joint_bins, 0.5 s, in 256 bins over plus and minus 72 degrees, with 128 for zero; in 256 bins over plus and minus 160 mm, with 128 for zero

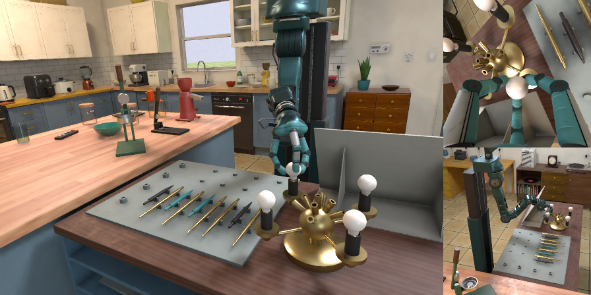R joints -10 5 135 20 -72 167, 486 135 171, 42 25 -87, -75 -44 -49, 35, tips 0 -26 152, 22 13 152, -22 13 152. Torso joints 743. Base. Camera 1201 335 481, -82 -48 -31, -49 87 -6

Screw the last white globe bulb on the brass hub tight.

126 128 129 122 129 132 36 128 128 128 128 128 128 128 128 128 128 128 128 128
